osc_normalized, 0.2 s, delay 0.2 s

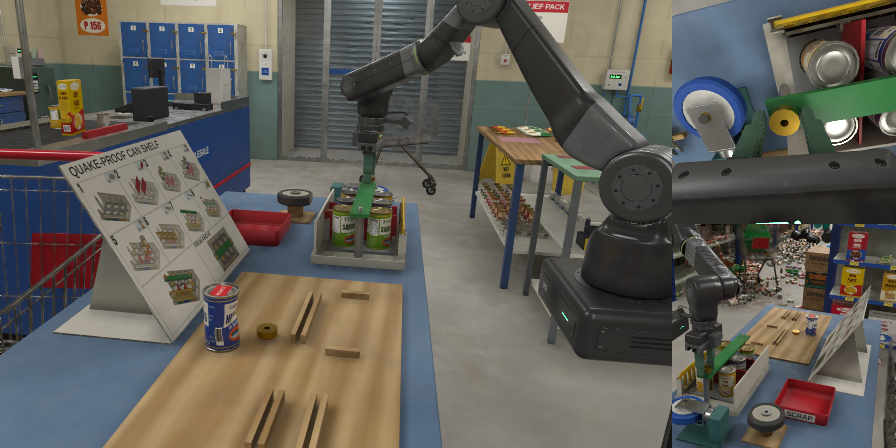R 534 -427 138, 0 0 -100, 13 99 0, 39. Base. Camera 487 913 419, 9 -95 -29, -99 -11 4

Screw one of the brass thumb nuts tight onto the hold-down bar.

[0.002, 0.002, -0.001, -0.001, -0.013, 0.662, 0.30, 0.000, 0.000, 0.000]
